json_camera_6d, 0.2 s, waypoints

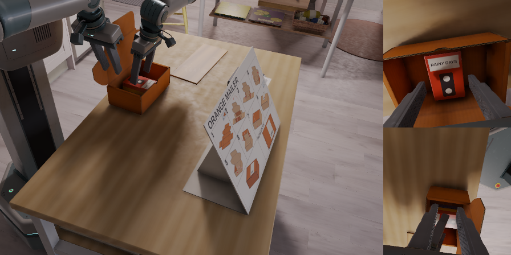R -243 -184 1026, 7 52 85, -91 -31 27, 34. L -186 -192 1223, -28 65 71, -42 59 -69, 80. Base. Camera 768, 6 -74 -67
{"right": {"position": [-0.243, -0.184, 1.026], "rotation": [-0.408, 0.793, -0.452, -0.910, -0.314, 0.272], "gripper": 0.034}, "left": {"position": [-0.186, -0.192, 1.223], "rotation": [0.867, 0.487, -0.108, -0.416, 0.586, -0.695], "gripper": 0.080}, "base": [0.000, 0.000, 0.000]}

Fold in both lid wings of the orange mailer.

{"right": {"position": [-0.266, -0.218, 1.040], "rotation": [-0.416, 0.683, -0.600, -0.909, -0.317, 0.269], "gripper": 0.034}, "left": {"position": [-0.178, -0.233, 1.208], "rotation": [0.917, 0.399, 0.025, -0.252, 0.625, -0.739], "gripper": 0.080}, "base": [0.000, 0.000, 0.000]}
